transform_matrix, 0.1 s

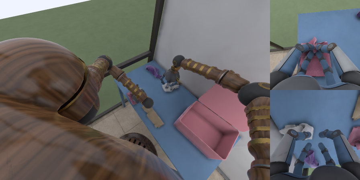R 707 96 929, 0 0 -100, -22 98 0, 44, tips 0 -32 179, 32 0 179, 0 31 179, -32 0 178. L 490 322 853, 36 67 -64, 84 6 54, 16, tips 0 18 179, 16 0 179, 0 -18 178, -15 1 178. Base. Head 35 58. Camera 94 42 1684, 43 30 -85, 57 -82 0
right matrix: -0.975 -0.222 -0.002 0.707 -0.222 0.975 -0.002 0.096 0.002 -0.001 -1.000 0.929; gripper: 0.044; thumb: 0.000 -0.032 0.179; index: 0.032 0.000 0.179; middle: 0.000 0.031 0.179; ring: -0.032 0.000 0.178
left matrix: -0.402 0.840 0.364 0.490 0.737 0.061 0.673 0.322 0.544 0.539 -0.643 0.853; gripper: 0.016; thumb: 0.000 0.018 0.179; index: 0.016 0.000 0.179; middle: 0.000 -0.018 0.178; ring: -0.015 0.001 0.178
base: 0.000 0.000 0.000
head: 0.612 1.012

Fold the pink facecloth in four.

right matrix: -0.975 -0.222 -0.002 0.707 -0.222 0.975 -0.001 0.095 0.002 -0.001 -1.000 0.929
left matrix: -0.400 0.842 0.362 0.488 0.744 0.068 0.665 0.319 0.535 0.535 -0.653 0.851; gripper: 0.002; thumb: 0.000 0.010 0.175; index: 0.004 0.000 0.173; middle: 0.000 -0.008 0.173; ring: -0.005 0.000 0.173
head: 0.611 1.012
